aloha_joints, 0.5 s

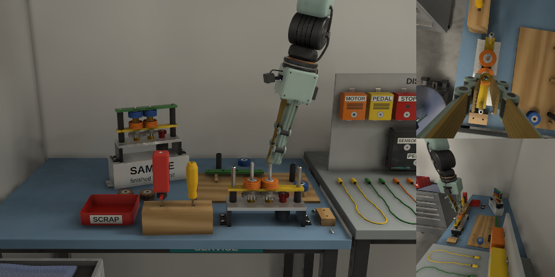R joints -5 42 126 65 11 -120, 674 117 176, 11 18 -98, 87 -49 1, 21. Torso joints 328. Camera -236 840 563, 84 -47 -29, -49 -87 0
[-0.093, 0.736, 2.200, 1.140, 0.187, -2.092, 0.12, 0.328]

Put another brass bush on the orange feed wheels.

[-0.093, 0.802, 2.196, 1.466, 0.170, -2.415, 0.06, 0.328]
